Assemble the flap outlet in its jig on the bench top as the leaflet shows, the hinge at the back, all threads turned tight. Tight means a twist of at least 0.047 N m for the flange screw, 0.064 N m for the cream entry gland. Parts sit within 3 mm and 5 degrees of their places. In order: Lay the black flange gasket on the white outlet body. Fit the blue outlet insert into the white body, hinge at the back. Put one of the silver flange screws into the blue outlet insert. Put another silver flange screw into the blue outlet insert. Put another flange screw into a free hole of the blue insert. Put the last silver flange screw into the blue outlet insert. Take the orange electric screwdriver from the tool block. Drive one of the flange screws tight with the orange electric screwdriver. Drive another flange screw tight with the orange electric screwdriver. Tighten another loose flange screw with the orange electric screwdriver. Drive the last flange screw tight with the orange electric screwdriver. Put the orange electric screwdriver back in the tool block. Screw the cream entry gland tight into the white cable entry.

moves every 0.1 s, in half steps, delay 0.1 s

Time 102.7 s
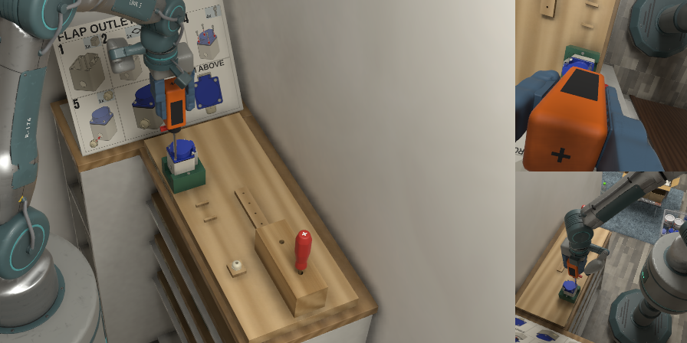C547 R470808571500600500408500460041e431688505

hold
R499496498500500500500
hold
hold
hold
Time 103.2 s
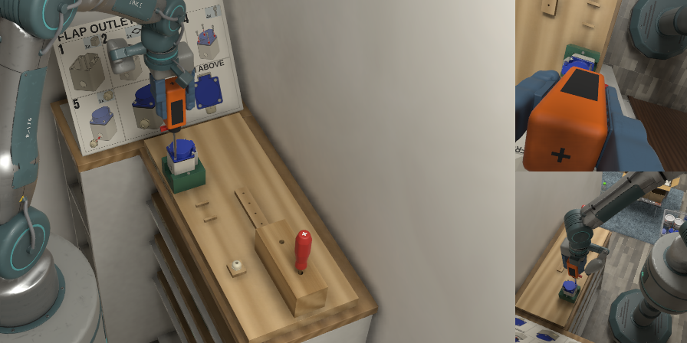C547 R470808571500600500409500458041e431688505

hold
hold
R499496496502496499500
R501494494502490499500
R501494494500488500500
R502492496500490500500
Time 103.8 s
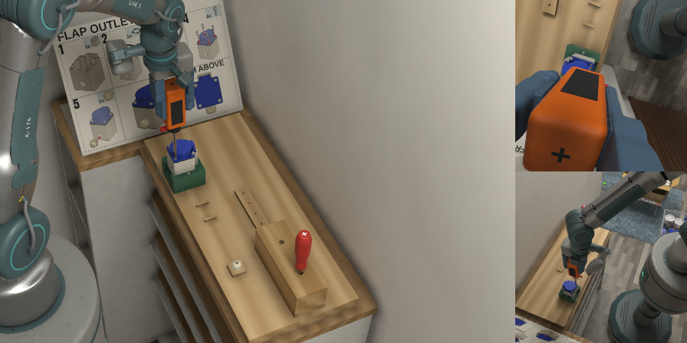C547 R470808571500600501410501456041e430688504

R501492497500496500500
R499490498500504500500
R498488497500502500500
R499484496502496499500
R499476498
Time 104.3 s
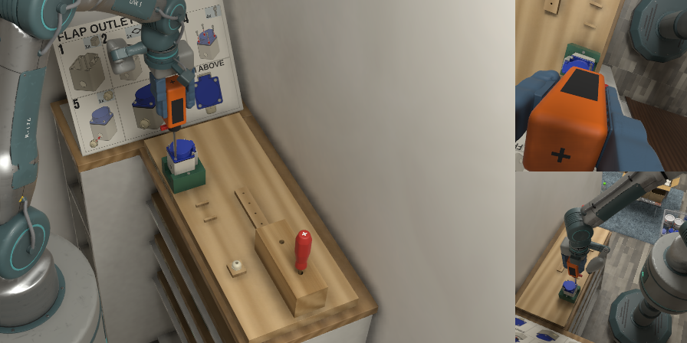C547 R470807571500600500412500453041e430688504

R496472505502502499500
R487480520501508502500
R481490534501510502500
R483498535503510501500
R488498525
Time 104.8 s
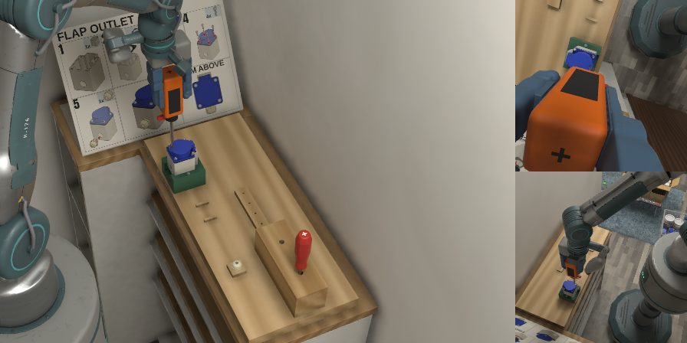C547 R468803575499600501410500456041e429688504

R492496510503504501500
hold
hold
hold
hold
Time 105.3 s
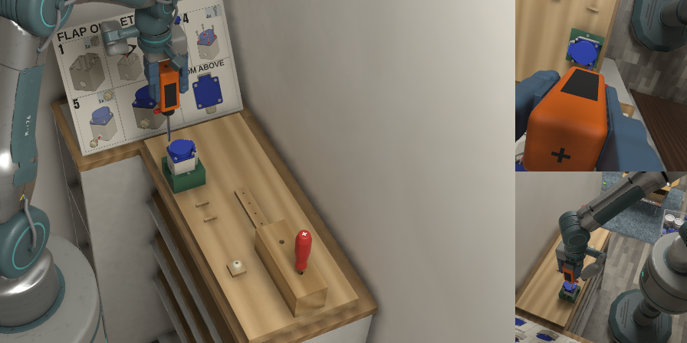C547 R467803579499600502409500459041e429688506

R499500498
R499502498
R499504498
R499504496
R499502496
R499502496
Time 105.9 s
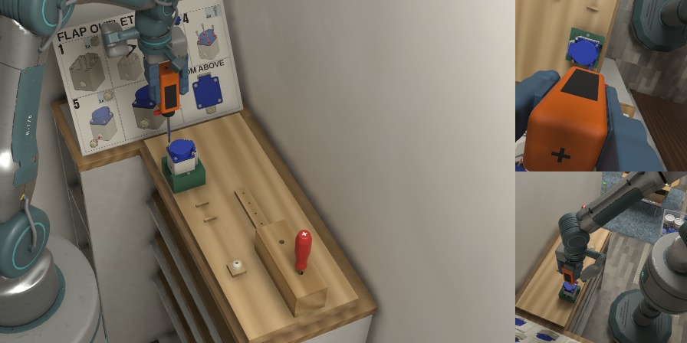C547 R467805579499600502409500459041e430689507

hold
R498500497
R499500498
hold
R501498497
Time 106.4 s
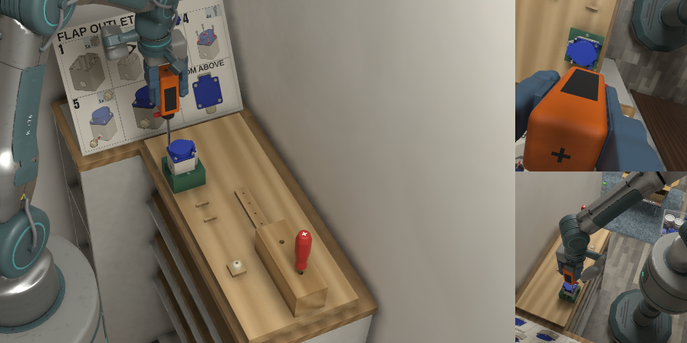C547 R466806579499600502409500459041e430689508

R499498496
R499500496
hold
hold
hold
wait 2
